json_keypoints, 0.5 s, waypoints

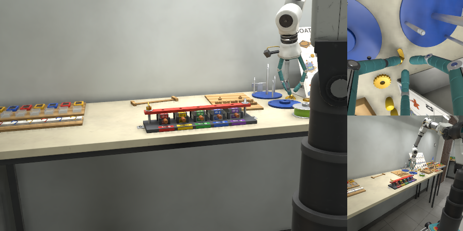R 149 -740 35, -5 -31 -95, -15 -94 31, 19, tips 0 -16 200, 14 8 199, -14 8 199. Base. Camera 25 737 342, 37 -89 -27, -92 -38 -3
{"arm": {"points": [154.6, -703.4, 149.2, 151.7, -721.9, 29.1, 146.0, -758.3, 41.1], "thumb": [0.0, -15.5, 199.5], "index": [13.7, 7.7, 199.4], "middle": [-13.8, 8.2, 199.5]}, "base": [0.0, 0.0, 0.000]}

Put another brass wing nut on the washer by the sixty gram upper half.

{"arm": {"points": [149.1, -704.8, 130.6, 146.7, -723.1, 10.5, 141.9, -759.2, 22.2], "thumb": [0.0, -15.7, 199.6], "index": [13.6, 7.7, 199.5], "middle": [-13.7, 8.2, 199.5]}, "base": [-0.1, 0.1, 0.000]}
